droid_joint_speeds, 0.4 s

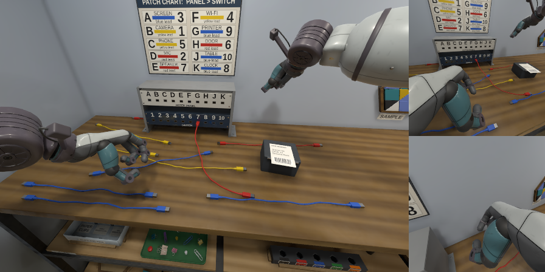R joints 151 56 -109 100 -119 66 -67, 904 -323 238, 41 34 -85, 63 -78 0, 14, tips 24 34 133, 26 83 136, 9 55 93. L joints 133 74 -98 134 -103 41 -114, 604 135 129, -10 -54 -84, -98 21 -2, 18, tips 24 -32 133, 26 -85 135, 8 -55 93. Torso joints 290. Base. Head -5 34. Camera 263 -8 458, 83 -7 -56, -9 -100 0

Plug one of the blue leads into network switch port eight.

[-0.01, 0.00, -0.02, -0.02, 0.00, -0.05, -0.03, 0.88, 0.000, 0.000, 0.000, 0.000, 0.000, 0.000, 0.000, 0.000, 0.000, -0.22, -0.03, -0.16, 0.18, -0.26, -0.20, -0.08, 0.85, 0.000, 0.000, 0.000, 0.000, 0.000, 0.000, 0.000, 0.000, 0.000, 0.012, 0.000, 0.000, 0.000, 0.00, 0.00]
